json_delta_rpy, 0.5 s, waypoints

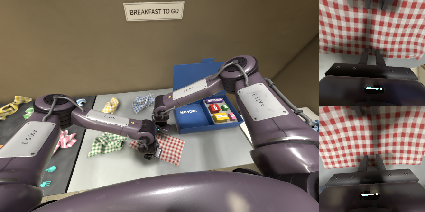R 399 -50 15, -9 5 -99, 49 87 0, 24. L 298 6 14, 9 -5 -99, -49 -87 0, 22. Base. Head -8 52. Camera 129 -11 670, 61 -9 -79, -14 -99 0

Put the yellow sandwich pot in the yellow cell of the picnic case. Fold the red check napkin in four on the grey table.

{"right": {"position": {"x": -0.1, "y": -0.2, "z": -1.8}, "rotation": {"roll": 0.1, "pitch": 0.0, "yaw": 0.1}, "grip": 0.14}, "left": {"position": {"x": 0.5, "y": 0.1, "z": -0.6}, "grip": 0.15}, "base": {"forward": 0.3, "left": -0.7, "turn_left": 0.0}}
